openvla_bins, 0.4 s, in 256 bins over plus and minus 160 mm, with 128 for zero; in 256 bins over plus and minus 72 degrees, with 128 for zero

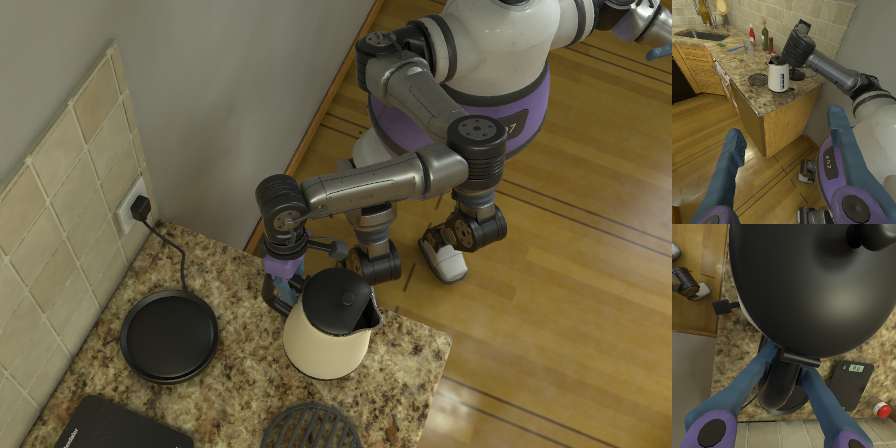R -72 113 1275, 4 68 74, -37 69 -62, 6. L 558 -233 1254, -84 53 8, -53 -85 5, 100. Camera 1367, 9 -49 -87

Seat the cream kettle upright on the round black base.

113 121 128 127 134 136 0 128 128 128 128 128 128 255
